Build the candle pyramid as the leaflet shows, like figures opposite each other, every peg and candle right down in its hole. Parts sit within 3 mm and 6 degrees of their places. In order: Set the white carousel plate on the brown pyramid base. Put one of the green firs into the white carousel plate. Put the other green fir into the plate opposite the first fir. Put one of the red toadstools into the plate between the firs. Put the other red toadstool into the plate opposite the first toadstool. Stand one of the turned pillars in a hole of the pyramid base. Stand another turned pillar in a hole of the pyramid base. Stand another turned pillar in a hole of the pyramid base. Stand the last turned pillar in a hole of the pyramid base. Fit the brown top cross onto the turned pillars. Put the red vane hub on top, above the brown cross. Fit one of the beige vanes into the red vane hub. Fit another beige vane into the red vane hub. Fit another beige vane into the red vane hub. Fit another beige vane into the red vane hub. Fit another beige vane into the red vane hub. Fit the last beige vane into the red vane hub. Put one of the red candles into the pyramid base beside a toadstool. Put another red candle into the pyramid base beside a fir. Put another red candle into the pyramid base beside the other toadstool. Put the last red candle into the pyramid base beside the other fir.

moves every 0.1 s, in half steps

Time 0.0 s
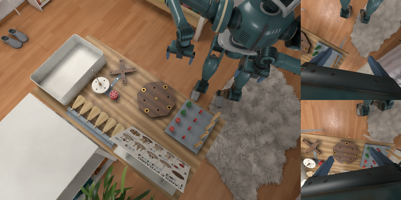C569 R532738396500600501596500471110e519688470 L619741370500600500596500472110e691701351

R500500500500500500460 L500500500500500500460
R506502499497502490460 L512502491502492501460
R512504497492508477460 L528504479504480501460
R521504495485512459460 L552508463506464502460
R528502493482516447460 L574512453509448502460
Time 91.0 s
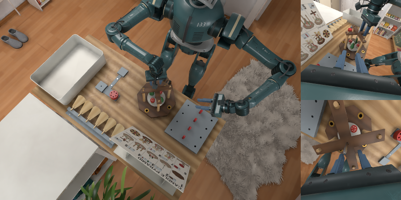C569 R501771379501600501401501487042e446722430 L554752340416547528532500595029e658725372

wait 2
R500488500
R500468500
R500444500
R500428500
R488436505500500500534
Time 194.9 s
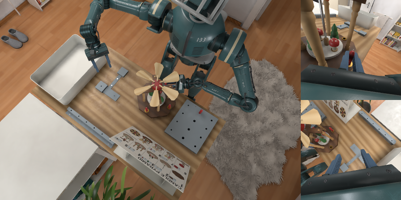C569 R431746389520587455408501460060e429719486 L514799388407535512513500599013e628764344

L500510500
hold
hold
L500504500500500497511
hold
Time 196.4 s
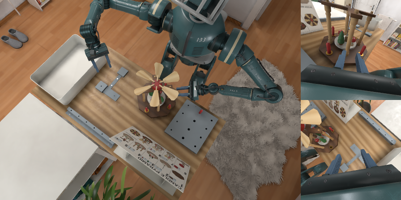C569 R431746389520587455408501460060e429719486 L533793372406535506507500600030e653747350

L550474421501490501500
L534484445500494500500
L522488464500494500500
L519490470
L519490470499496501500
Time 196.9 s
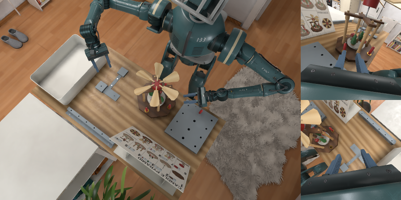C569 R431746390520587455408501460060e429719486 L544787357406535501501500600030e664740360

L519490467499496501500
L522490462500494500500e521504535
L528490454500492500500e522504540
L534492448500492500500e519500537
L534492445499494501500e515498529
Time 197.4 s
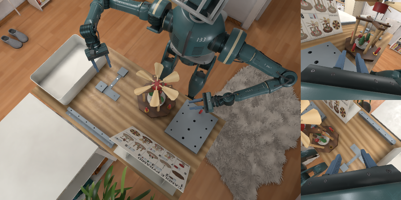C569 R431746389520587455408501460060e429719486 L551785347406535496496500600030e669740369

L542494433499492501500
L556498416500488500500
L562504407500488500500
L562512405500488500500
L561520403500488500500
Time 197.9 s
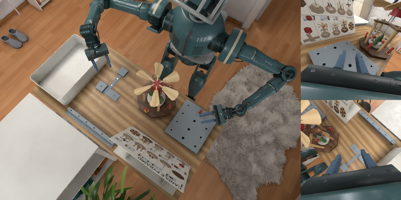C569 R431746389520587455408501460060e429719486 L566786324407534487487500599030e672743377

L559526407500488500500
L559530407500488500500
L559530407500488500500
L558528411500490500500
L555528414499490499500e480520475
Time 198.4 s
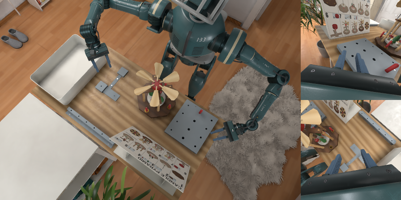C569 R431746389520587455408501460060e429719486 L581793300408533479477500597030e668751375

L544522432499492499500
L530516452500494500500
L517510474500496500500
hold
hold
hold
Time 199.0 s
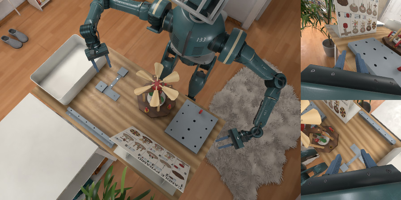C569 R431746389520587455408501460060e429719486 L587796291409534475473500596030e665755372

hold
B495498498
B484493495
B471487490
B459482486
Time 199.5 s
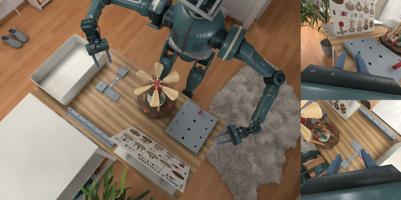C569 R431746397520587455408501461060e430719494 L586796297409534476475500597030e664755376

B449479483
B443477481
B442476480
B443476480
B446477482
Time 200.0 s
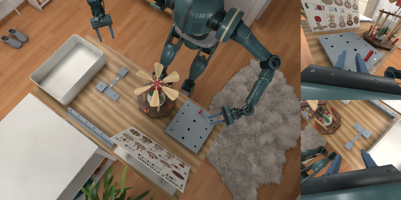C569 R433746442516587453405501469060e438719534 L579796330407534483482500598030e664755400

B454480484
B464485488
B477490492
B490496496
hold
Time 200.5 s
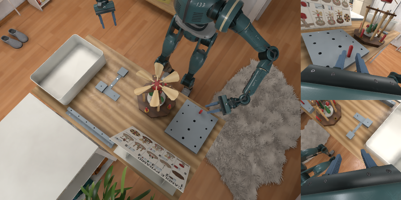C569 R435745461515587453404501472060e444719556 L577795344407534486485501599030e664755414

hold
hold
hold
hold
hold
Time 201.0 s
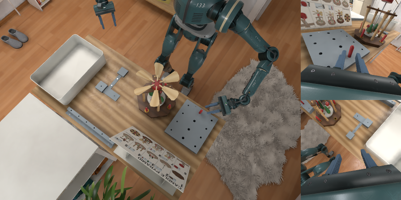C569 R435746460515587453404501472060e444719556 L577796344407534486485500599030e664755414

L483506498
L467512498
L457516497
L459516496
L470510495
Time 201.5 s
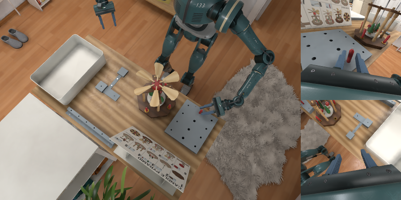C569 R435746460515587453404501472060e444719556 L569799343407534486485500599030e660759411

L483506498
L493504499
L497502500
hold
L500500500500500500470
hold
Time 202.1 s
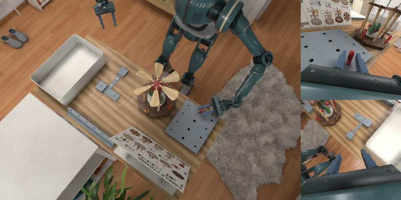C569 R435746460515587453404501472060e444719556 L567800343407534486485500599028e658760411

hold
hold
hold
hold
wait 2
L500490500
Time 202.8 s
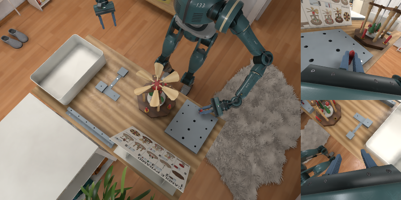C569 R435746460515587453404501472060e444719556 L567800343407534486485500599013e658760411

L500480500
L500472500
L503470503
L509462511500496500500
L514454520500492500500
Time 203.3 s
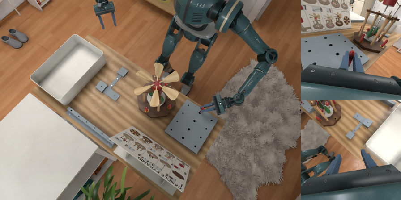C569 R435746460515587453404501472060e444719556 L568792343407534485484500599013e662754411

L519460536500490500500e543456530
L524470545500488500500e544468547
L527478551500486500500e543474557
L521480558500482500500e541472560
L507476570500474500500
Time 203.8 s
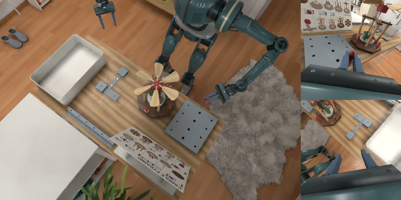C569 R435746460515587453404501472060e444719556 L573784358410534471470500595013e673745422

L490476571500472500500
L465482557499476501500
L446490543500480503500e490458454
L445498532501484501500e480478445
L462502522501488499500e480494459
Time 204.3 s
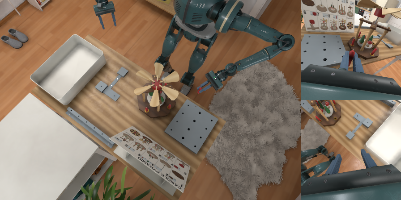C569 R435746460515587453404501472060e444719556 L563781370417534455452500588013e675734420

L477500511500492500500
L482502508500494500500
L481502510500496500500
L481500510500496500500
L479498508500496500500e480494469
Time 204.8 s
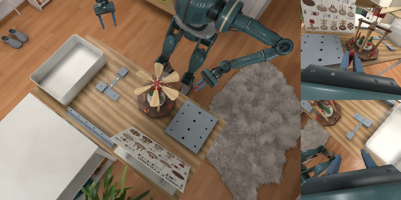C569 R435746460515587453404501472060e444719556 L558781373420534451448500585013e671732412

L479500508500496500500e481500473
L483500507500494500500e485514484
L485500505500494500500
L481500510500494500500
L462500519500490500500
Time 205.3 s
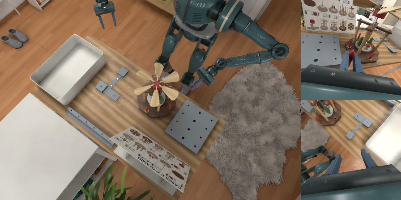C569 R435746460515587453404501472060e444719556 L553781375423534446443500582013e668739409

L438500528500486500500
L421500535501482501500e423662520
L413498541500480500500e388666527
L406498546500476500500e356658536
L404498546500474500500e341630544
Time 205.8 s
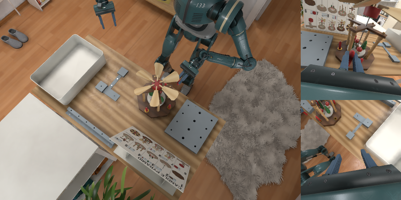C569 R435746460515587453404501472060e444719556 L534781384433534434430500571013e644778415

L402498547501474501500e335602551
L404498546501474501500e338574557
L405498547501474501500
L405498547500476500500
L405500544500476500500
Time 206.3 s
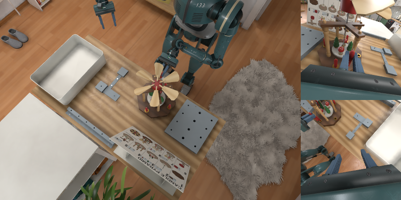C569 R435746460514587453404501472060e444719556 L506781397452534419414500551013e602796430

L403504532501472501500
L404510512501470501500e370472524
L418518473500470500500e392460493
L435526437500472500500
L451530419503474500500
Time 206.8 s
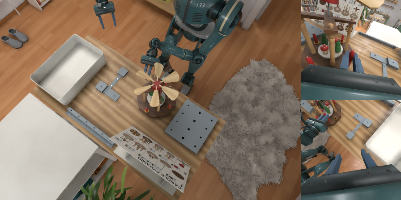C569 R435746460514587453404501472060e444719556 L485786391476534409403500525013e571789435

L466532424503480500500
L480536447501488501500
L491534471
L499520489
L501508496
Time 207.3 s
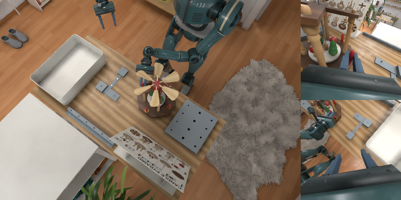C569 R435746460515587453404501472060e444719556 L481792382483534408402499517013e564784433

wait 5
L499500499
hold
hold
hold
L505512494
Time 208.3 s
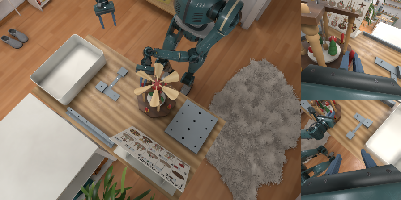C569 R435746460515587453404501472060e444719556 L481792382483534408402499518013e564784433

L508522491
L507520493
L503510497
L500506500
L500506500
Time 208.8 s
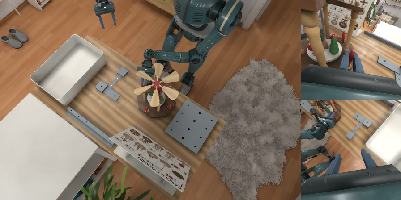C569 R435746460515587453404501472060e444719556 L482796380483534408402499518013e566785432

L500508500
L500512500
L500516500
L500518500
L500518500
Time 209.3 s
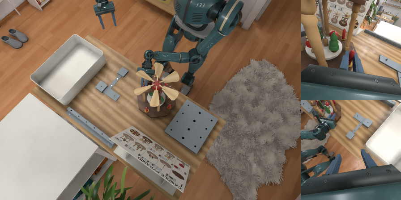C569 R435746460515587453404501472060e444719556 L482799380483534408402499518013e566786433

L500518500
L500512500
hold
hold
L500504500501498499511
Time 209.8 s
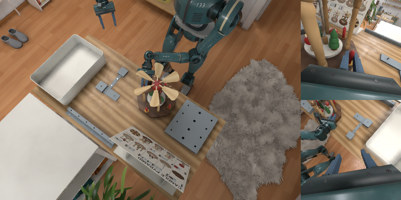C569 R435746460515587453404501472060e444719556 L482801380483534407402499517013e566786433

hold
L499502499
hold
L500498503
L503492518
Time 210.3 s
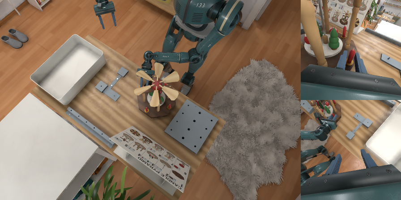C569 R435746460515587453404501472060e444719556 L482802380484534407401499517024e565785433

L507486538500502500526
L509478556500508500500e518512500
L511474569500514500500e528514493
L510470576500526500500
L508468579500534500500
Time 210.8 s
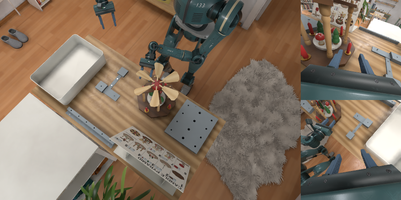C569 R435746460515587453404501472060e444719556 L484795397471535411405499531050e571789434

L505474563499532499500
L504482544500524497500
L503492521
L499498507500504500500
hold
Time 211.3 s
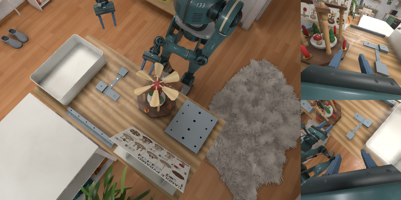C569 R435746460515587453404501472060e444719556 L484792406458535416410500544050e577792433

L500500500
hold
hold
hold
hold
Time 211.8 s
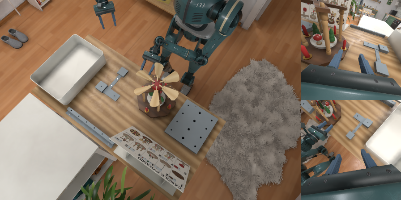C569 R435746460515587453404501472060e444719556 L485792405459535416410500544050e577792433

hold
hold
hold
hold
hold
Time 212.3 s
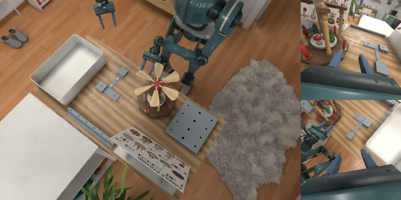C569 R435746460515587453404501472060e444719556 L485792405459535416410500544050e577792433

done
